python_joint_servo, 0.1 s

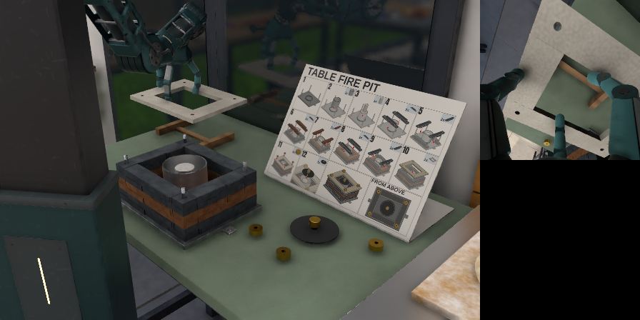R joints 14 29 76 42 -87 114, 579 -31 142, 5 8 -100, -55 -83 -10, 110, tips 0 -72 152, 51 29 154, -51 29 154. Torso joints 826. Base. Camera -805 -463 603, 89 15 -44, 16 -99 -2
arm.servo_j([0.238, 0.514, 1.321, 0.741, -1.520, 1.996])
arm.gripper.move(0.110)
arm.move_thumb(0.000, -0.072, 0.152)
arm.move_index(0.051, 0.029, 0.154)
arm.move_middle(-0.051, 0.029, 0.154)
torso.move(0.826)
base.move(0.000, 0.000, 0.000)

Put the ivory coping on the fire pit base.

arm.servo_j([0.224, 0.486, 1.504, 0.751, -1.721, 2.025])
arm.gripper.move(0.148)
arm.move_thumb(0.000, -0.070, 0.152)
arm.move_index(0.097, 0.055, 0.133)
arm.move_middle(-0.097, 0.056, 0.133)
